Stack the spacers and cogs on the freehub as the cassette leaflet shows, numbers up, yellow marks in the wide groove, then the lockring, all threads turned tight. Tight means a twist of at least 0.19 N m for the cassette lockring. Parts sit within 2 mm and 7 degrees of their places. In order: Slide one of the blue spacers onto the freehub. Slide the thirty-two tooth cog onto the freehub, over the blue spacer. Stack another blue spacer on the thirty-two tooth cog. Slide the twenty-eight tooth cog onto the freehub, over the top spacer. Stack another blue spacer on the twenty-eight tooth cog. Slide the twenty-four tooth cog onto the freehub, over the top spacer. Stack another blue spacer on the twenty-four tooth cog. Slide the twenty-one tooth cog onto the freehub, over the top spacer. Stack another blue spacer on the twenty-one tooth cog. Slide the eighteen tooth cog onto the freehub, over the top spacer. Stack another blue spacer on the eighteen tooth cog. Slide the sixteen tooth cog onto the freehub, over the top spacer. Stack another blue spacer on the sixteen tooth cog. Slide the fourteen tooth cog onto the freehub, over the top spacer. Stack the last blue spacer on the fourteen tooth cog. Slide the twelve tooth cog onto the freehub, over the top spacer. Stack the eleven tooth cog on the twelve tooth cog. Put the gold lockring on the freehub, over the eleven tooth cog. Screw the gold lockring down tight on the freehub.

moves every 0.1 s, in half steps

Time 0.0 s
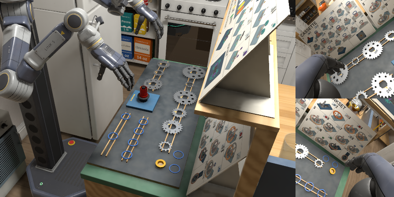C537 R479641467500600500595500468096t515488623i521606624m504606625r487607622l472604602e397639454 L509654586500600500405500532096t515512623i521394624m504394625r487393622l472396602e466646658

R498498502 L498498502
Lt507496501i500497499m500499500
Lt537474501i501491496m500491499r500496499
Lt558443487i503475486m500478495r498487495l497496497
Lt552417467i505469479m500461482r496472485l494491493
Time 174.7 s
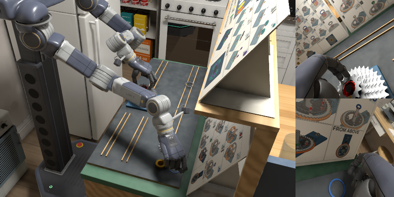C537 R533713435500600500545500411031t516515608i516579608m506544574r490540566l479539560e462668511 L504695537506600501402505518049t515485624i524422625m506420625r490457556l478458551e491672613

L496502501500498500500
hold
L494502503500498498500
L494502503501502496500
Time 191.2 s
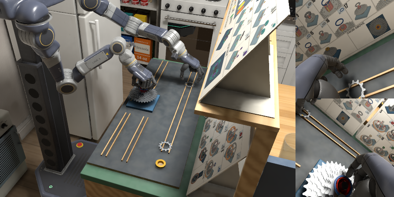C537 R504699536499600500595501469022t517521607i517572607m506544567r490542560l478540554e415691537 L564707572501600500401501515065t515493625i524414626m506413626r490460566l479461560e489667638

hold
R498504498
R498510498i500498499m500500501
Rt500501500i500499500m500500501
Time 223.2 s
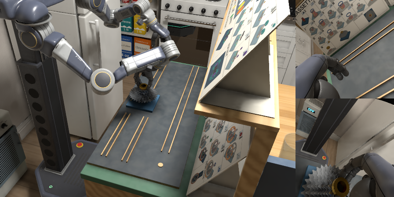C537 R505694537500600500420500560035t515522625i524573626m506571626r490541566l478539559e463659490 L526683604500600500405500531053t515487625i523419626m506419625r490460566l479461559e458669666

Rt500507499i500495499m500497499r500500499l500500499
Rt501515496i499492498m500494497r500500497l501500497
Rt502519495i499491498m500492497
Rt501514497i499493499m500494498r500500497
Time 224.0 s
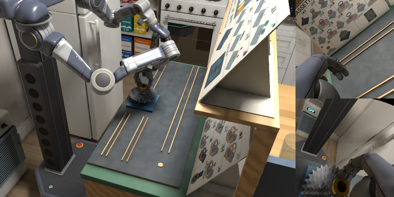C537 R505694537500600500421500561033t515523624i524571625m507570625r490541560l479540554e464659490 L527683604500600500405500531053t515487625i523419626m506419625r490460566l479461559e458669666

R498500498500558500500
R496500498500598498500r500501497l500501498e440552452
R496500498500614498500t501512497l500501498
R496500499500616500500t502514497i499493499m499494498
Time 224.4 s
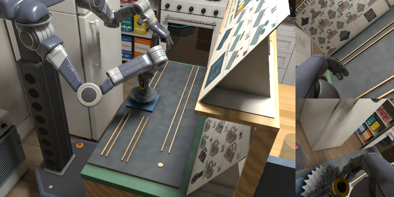C537 R505694536500600499481501598033t514523624i524571625m507570625r490541557l479541552e452668481 L526683604500600500405500531053t515487625i523419626m506419625r490460566l479461559e458669666

R498500502500616500500t503516496i499492498m499493497r499501499l500501499
R498500502500614500500t503517496i499492498m499492497
R498500502500614500500t503518496m500493498r499501499
R498500502500616500500r500501499
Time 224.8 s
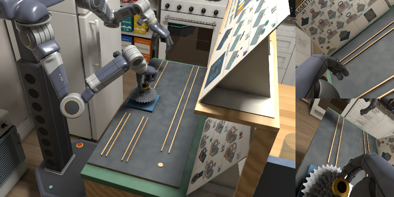C537 R505694536499600500564501577032t515523624i524570625m506569624r490542556l478541551e435682483 L526683604500600500405500531053t515487625i523419626m506419625r490460566l479461559e458669666

R498500502498616500500
R498500504498614500500
R498500504498614500500
R498500504498616500500e535496539
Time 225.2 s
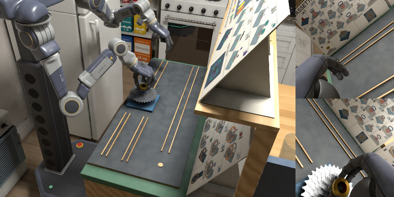C537 R504694536499600501600501500032t514523624i524570625m506569625r490543556l478541551e430688493 L526683604500600500405500531053t515487625i523419626m506419625r490460566l479461559e458669666

R500500502498616500500
R500500502498604500500
R500500502498570500500t505519495
R500500502498538500500
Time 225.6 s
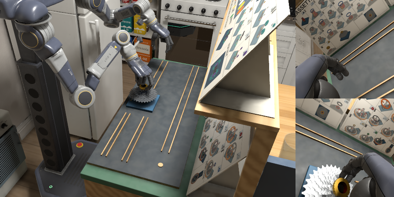C537 R504694536501600501581500442032t513522624i523570625m506569625r490543556l478541551e440685501 L526683604500600500405500531053t515487625i523419626m506419625r490460566l479461559e458669666

R501496504498524500500e515496528
R501496504498522502500t507518496e492512563
R502498502500522502500e478518580
R500498502498522500500e481512572
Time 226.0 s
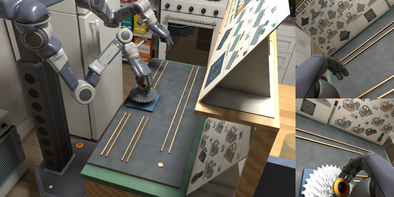C537 R504694536500600501567501426032t514522624i523569625m506569625r490543556l478541551e438687513 L526683604500600500405500531053t515487625i523419626m506419625r490460566l479461559e458669666

R500498502498522500500e486506565
R502500502500522500500e488500561
R502500502500522500500e491496557
R502498502498524500500e492492560
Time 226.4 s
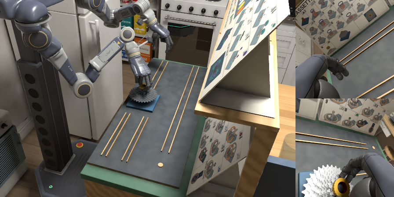C537 R504694536501600501553500415032t514522624i523569625m506569625r490543556l478541551e435688525 L526683604500600500405500531053t515487625i523419626m506419625r490460566l479461559e458669666

R502498502498536500500e494484580
R502498502500548500500t507519495e496472594
R502498502500554502500e500460595
R502498502500556502500e507450590
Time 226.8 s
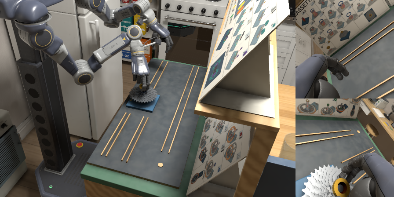C537 R504694536500600501519501402032t514522624i523569625m506569625r490543556l478541551e433683543 L526683604500600500405500531053t515487625i523419626m506419625r490460566l479461559e458669666

R502498500500572500500e516430599
R502498500500590500500i499494499m500494498e531400605
R501498504498570500500t503510498i500498499m500498499e531408576
R501498504498532500500t500501500i500501500m500501500e515448538
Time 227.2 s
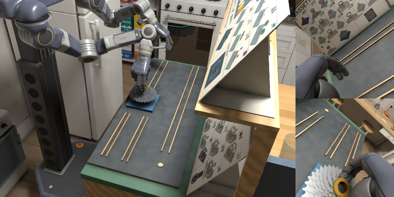C537 R504694536501600500469500405033t514522624i523570625m506570625r490543556l478541551e438666562 L526683604500600500405500531053t515487625i523419626m506419625r490460566l479461559e459669666

R502498502500504500500t500498500i500501500m500501500
R500498502502492500500m500499500e495490511
R498500504502460502500t501498500i500501500m500501500e468506516
R498500504500418502500t501497500i500504500m500503500
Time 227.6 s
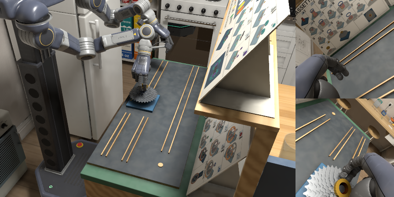C537 R505694536500600501486501401037t514520624i523571625m505571625r490543556l478541551e435664566 L527683604500600500405500531053t515487625i523419626m506419625r490460566l479461559e458669666

R496500503500392500500t500496500m500504500e419564486
R496500503500384500500m501504500
R496500499500386500500
R498500498500386500500t501500500i500501500r500500503l500500503
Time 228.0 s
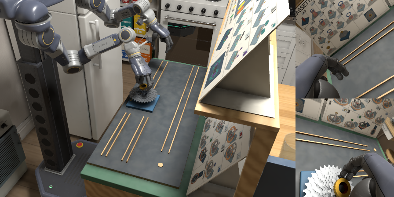C537 R505694536499600500567501426044t514516624i523575625m506576625r490543556l478541551e419678559 L526683604500600500405500531053t515487625i523419626m506419625r490460566l479461559e458669666

R498500500502386500500r500499504l500499503
R496498501502384500500t501501500r500498507l501497504e490532452
R496498499500384500500i500501500r500499504l501498505
R496500499502386500500r500501504l500500503
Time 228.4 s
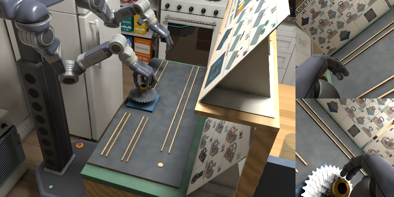C537 R505694536499600499600501493044t515517624i523576625m506576625r490541562l479539556e417686548 L527683604500600500405500531053t515487625i523419626m506419625r490460566l479461559e458669666

R498502500502386500500r500500502l500500503
R498500500502384500500r500500502e577482484
R498500500504384501500
R498498500504386501500r500499501l500500501
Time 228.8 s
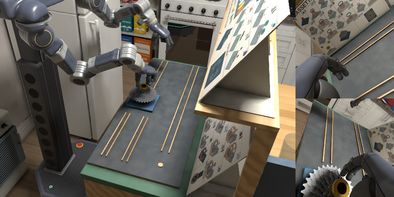C537 R505694537500600499569501572044t515517624i523576625m506576625r490541564l479539558e432683543 L527683604500600500405500531053t515487625i523419626m506419625r490460566l479461559e458669666

R498496498502408500500r500499501e571486447
R498496498502442500500e536508420
R494500497502464502500r500500501e517516411
R492502497502472502500r500500501e512510419
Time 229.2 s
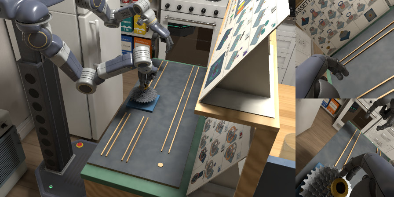C537 R505693537501600499525500597044t515517624i523576625m506576625r490540565l478539559e442684528 L527683604500600500405500531053t515487625i523419626m506419625r490460566l479461559e458669666

R496500499502472502500e513502429
R498500500502472500500e516496438
R498500500500472500500e515492443
R498498500500472500500e519488448
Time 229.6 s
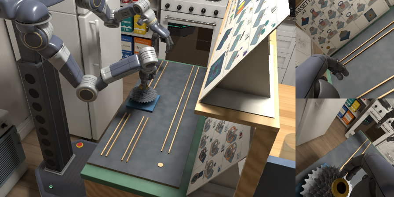C537 R505694537500600499500501600044t515517624i523576625m506576625r490540566l478539559e445683514 L527683604500600500405500531053t515487625i523419626m506419625r490460566l479461559e458669666

R496498498502458500500e526478437
R496498498502440500500e538462422
R498500498500432500500e546446421
R498500500500424500500e553428430
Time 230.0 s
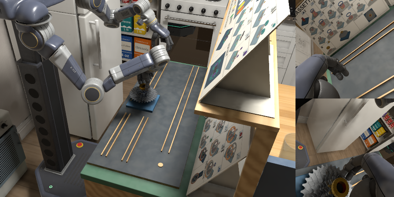C537 R505694537500600499455501589044t515517624i523576625m506576625r490540566l478539559e453675498 L527683604500600500405500531053t515487625i523419626m506419625r490460566l479461559e458669666

R496500499500414500500e562408441
R496498498502418500500t500505500i500496500m500496500e560402457
R498498498502452500500
Ri500496500
